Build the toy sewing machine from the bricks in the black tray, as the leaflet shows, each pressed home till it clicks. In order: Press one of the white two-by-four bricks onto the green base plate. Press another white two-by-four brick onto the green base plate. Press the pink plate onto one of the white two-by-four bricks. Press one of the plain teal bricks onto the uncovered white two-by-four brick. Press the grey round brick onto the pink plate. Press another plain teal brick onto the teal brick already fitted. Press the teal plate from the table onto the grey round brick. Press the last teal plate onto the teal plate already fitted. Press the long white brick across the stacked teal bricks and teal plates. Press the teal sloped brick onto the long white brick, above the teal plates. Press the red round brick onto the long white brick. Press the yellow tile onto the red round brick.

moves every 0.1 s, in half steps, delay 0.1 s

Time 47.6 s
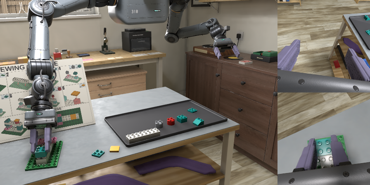C518 R422602426511572432401500484030e401500528 L625565597510551415400505492094e560543699

R501514504502500500500
R499516506
R500518508504500501500
hold
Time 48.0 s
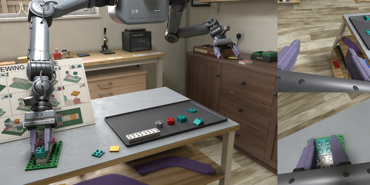C518 R422602426512571431401500484030e401500528 L625565597510551415400505492094e560543699

hold
R501510504502500500500
R500502502
R500496500
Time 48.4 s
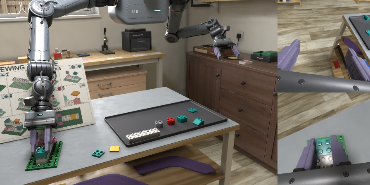C518 R422602426511571431401500484030e401500528 L625565597510551415400505492094e560543699

R502494500
hold
hold
R498500500
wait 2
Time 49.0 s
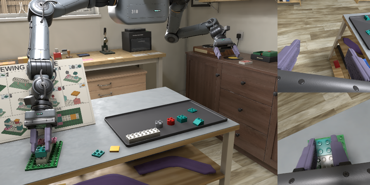C518 R422602426511572432401500484030e401500528 L625564597510551415400505492094e560543699

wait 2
R500498498
R500500498
R500502500
R500506500
R500508500
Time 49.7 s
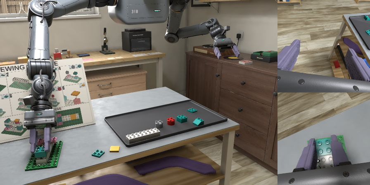C518 R422602426511572432401500484030e401500528 L625564597510551415400505492094e560543699

R501512504
R500516508502500502500
R500516508
hold
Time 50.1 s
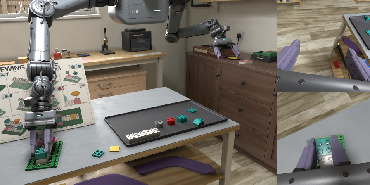C518 R422603426511572432401500484030e401501527 L625564597510551415400505492094e560543699

R500512508
hold
R500512508
R500516510504500501500
R500520512
hold
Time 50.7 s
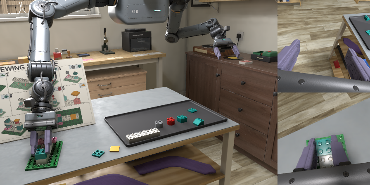C518 R422604426511572432401500484030e401501527 L625565597510551415400505492094e560543699

hold
R500514508504500499500
R500506502500500500513
hold
hold
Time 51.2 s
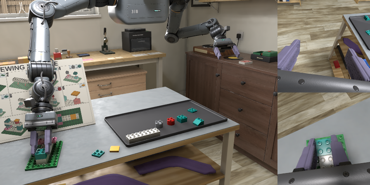C518 R422604426510572431401500485030e401501527 L625565597510551415400505492094e560543699

hold
R500500500
hold
hold
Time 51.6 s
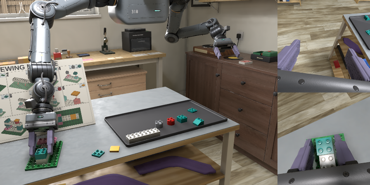C518 R422604426511572431401500484043e402501527 L625564597510551415400505492094e560543699

R500490500
R500480500
R500470498
R502466502
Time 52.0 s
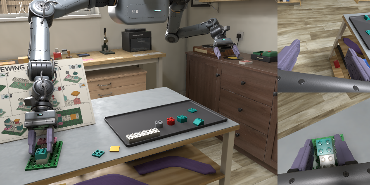C518 R422602426510572431401500484043e400500528 L625564597510551415400505492094e560543699

R512470508
R527478515
R550484527
R571488539e493484504
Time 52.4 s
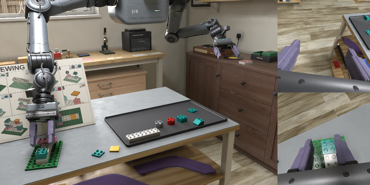C518 R424596428511572431401500484043e397496530 L625565597510551415400505492094e560543699

R583492549500502500500e500488498
R592496551
R596500554500502500500
R596500554
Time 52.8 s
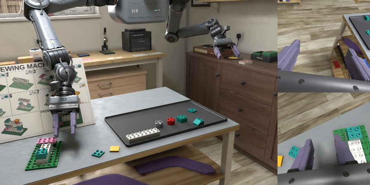C518 R442593438510572431401500485043e396494530 L625564597510551415400505492094e560542699

R594500555500502498500
R594500555
R594502555502502500500e534512475
R596500552e541514471
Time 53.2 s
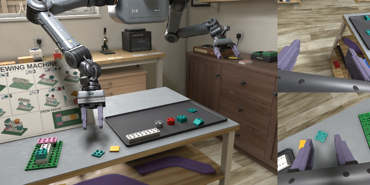C518 R462594450509572431401500487043e400496527 L625565597510551415400505492094e560542699

R594500553500502500500e546520473
R593502557e552524473
R594500555
R596500552500502500500
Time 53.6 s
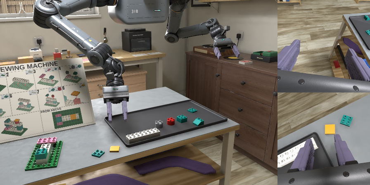C518 R483594463508572431401500488043e410500521 L625565597510551415400505492094e560543699

R594508553
R594514555
R585518550500502500500
R576520544
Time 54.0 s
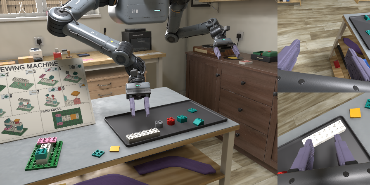C518 R504595475508572431401500489043e425509517 L625565597510551415400505492094e560543699

R562522537
R546522528
R528520517
R516516509500502500500
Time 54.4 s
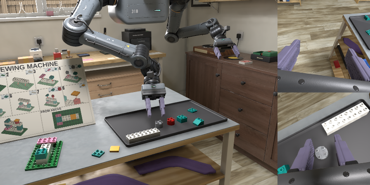C518 R518599483507572431401500490043e437519518 L625564597510551415400505492094e560543699

hold
hold
hold
hold
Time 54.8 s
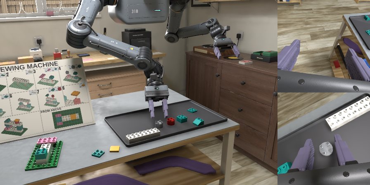C518 R520601484507572431400500491043e440520518 L625564597510551415400505492094e560543699

R500510500500498500500
R500518500
R500524498
R500526500
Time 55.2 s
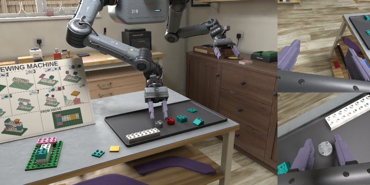C518 R520604484507572431401500490043e440520518 L625565597510551415400505492094e560543699

R500520502
R500512500
hold
R500502500
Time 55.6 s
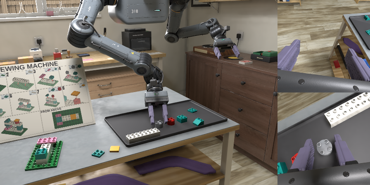C518 R520608484507572431401500490043e442520518 L625565597510551415400505492094e560543699

R500500500500500500460
R500500500500500500460
R500500500500500500460
hold
R500500500500500500469
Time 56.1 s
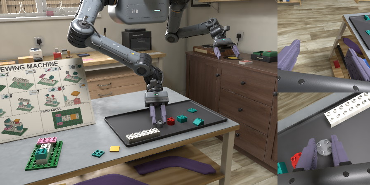C518 R520608484507572431401500490031e442520518 L625565597510551415400505492094e560543699

hold
R500498500
R500490500
R498480500
R498470500
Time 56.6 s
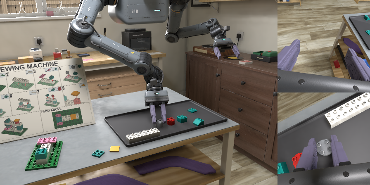C518 R520606484507572431401500490030e442520518 L625564597510551415400505492094e560543699

R498462498
R489460496e480496502
R471462489500502500500e469488500
R449466481500504500500
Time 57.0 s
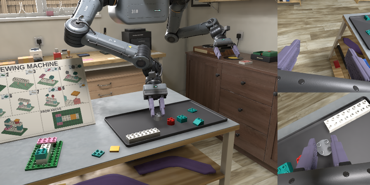C518 R518598483507572431401500490030e438519518 L625565597510551415400505492094e560543699

R428474476500504500500
R413480472500506500500
R404482470500506500500
R402488468500506500500
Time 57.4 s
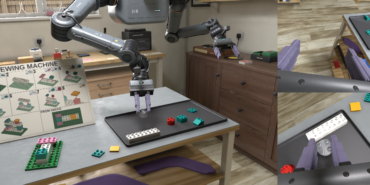C518 R502593478505572431400500494030e425513519 L625565597510551415400505492094e560543699

R400494467500506502500
R402498468500506500500
R402500468500504500500
R402500468500504500500
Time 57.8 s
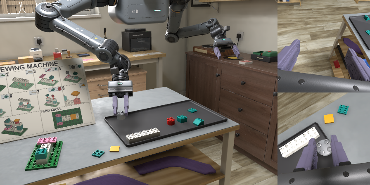C518 R480592471501572431400500498030e409503523 L625564597510551415400505492094e560543699

R402500468500506500500
R402498468500506500500
R402500468500506500500
R402500466500506500500
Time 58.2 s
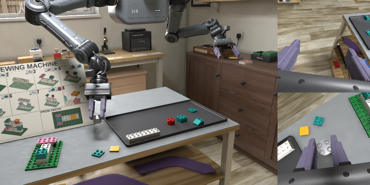C518 R458591463498572431400500502030e396497530 L625565597510551415400505492094e560543699

R402500468500506500500
R402502468498506500500
R402506468498506500500
R411510471500504500500
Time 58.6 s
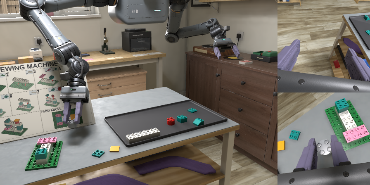C518 R437592456495572431400500507030e389493537 L625565597510551415400505492094e560543699

R422510475500504500500
R437510480500504500500e495492505
R452510485
R469508490500502500500
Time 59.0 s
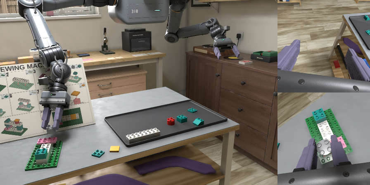C518 R421594451493572431400500510030e386491540 L625564597510551415400505492094e560543699

R483510495
R494510499
R500512500
R500512500
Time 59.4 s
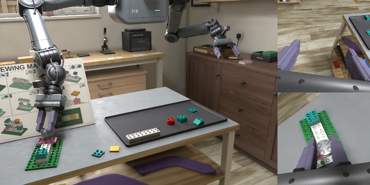C518 R417596450493572431401500510030e386491540 L625565597510551415400505492094e560543699

R500512500
R500510500
R502508500
R500504500
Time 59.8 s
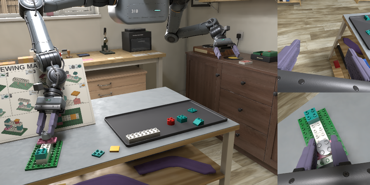C518 R417599450493572431401500510030e387493539 L625565597510551415400505492094e560543699

hold
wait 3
R500502502
hold
R500504500
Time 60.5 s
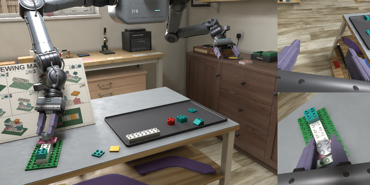C518 R417599450493572431401500510030e387493539 L625565597510551415400505492094e560543699

R500506500
R500508500
R501514504502500500500
R502518508504500499500
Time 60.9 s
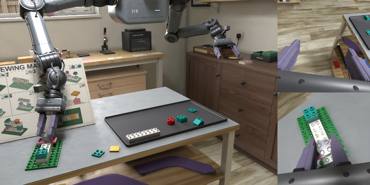C518 R417600450493572431401500510030e388494539 L625565597510551415400505492094e560543699

R502518508
hold
hold
R502518510504500501500
